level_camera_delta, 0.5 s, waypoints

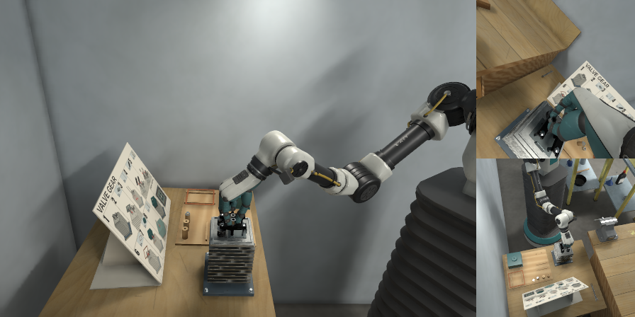R 25 481 631, -1 100 1, -95 -1 -31, 2, tips 14 35 125, 18 58 126, 7 45 70, -10 41 62, -22 41 55. Base. Camera 698, 3 43 90, 100 -8 0

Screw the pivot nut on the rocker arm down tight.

R500500501500500500507t501495499i498505499m500500500r500500499l500500500 B500500500
